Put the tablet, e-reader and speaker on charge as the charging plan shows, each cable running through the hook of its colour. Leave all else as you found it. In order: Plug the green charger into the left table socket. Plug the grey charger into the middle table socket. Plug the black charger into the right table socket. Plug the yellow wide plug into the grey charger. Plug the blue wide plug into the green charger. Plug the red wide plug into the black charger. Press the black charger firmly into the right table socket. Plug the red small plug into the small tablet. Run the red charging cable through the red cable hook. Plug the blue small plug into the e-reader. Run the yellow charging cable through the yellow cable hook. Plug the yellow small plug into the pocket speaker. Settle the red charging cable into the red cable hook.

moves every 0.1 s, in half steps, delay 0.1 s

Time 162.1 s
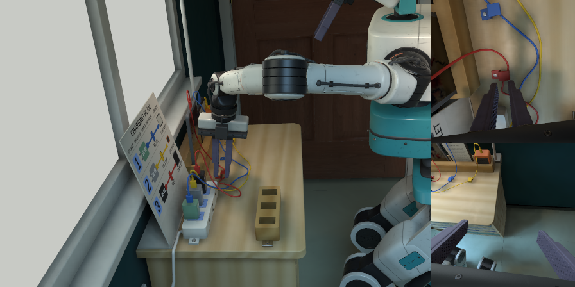C527 R573614651448585494516517597128e652597701 L488678548488599502598512487018e528586483

L498516499
L500506500
hold
L500502500500500500481
hold
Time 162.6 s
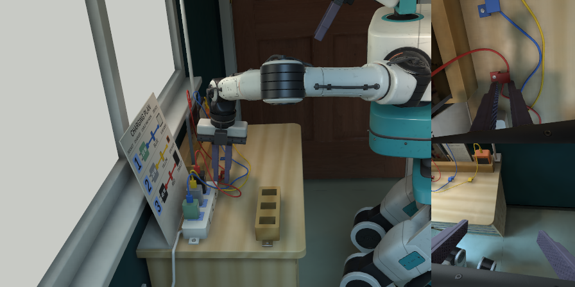C527 R574614651448585494516517597128e652596701 L488680548488599501598512487018e527589484

hold
hold
hold
hold
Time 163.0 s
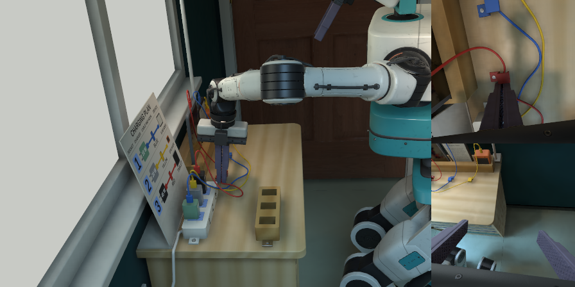C527 R573614651448585494516517597128e652596701 L488681548488599501598512487002e527589484

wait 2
L496500488
L491500477500498500500
L494500472
L499498474500502500500
